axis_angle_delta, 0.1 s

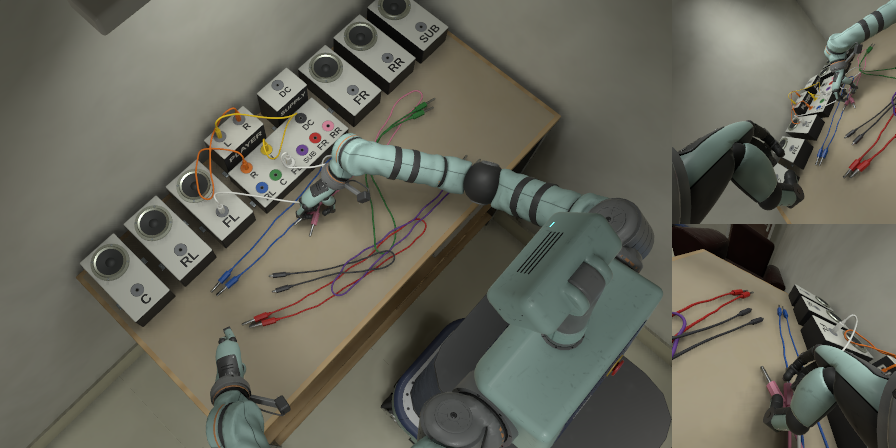R 603 42 26, -19 11 -98, 53 85 0, 12, tips 15 22 91, 15 57 91, 5 36 63. L 475 387 230, 23 -13 -97, -84 48 -26, 12, tips 14 -22 90, 14 -57 91, 5 -37 62. Base. Camera 216 390 1421, 23 -24 -94, -73 -68 0

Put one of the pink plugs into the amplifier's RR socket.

right position: 0.2 0.4 -1.5; rotation: -0.31 -0.74 0.59 2.1; gripper: 1.2; thumb: 0.0 0.0 -0.1; index: 0.0 0.0 0.0; middle: 0.0 0.0 0.0
left position: 0.0 0.0 0.0; gripper: 1.3; thumb: 0.0 0.0 0.0; index: 0.0 0.0 0.0; middle: 0.0 0.0 0.0
base: 0.0 0.0 0.0
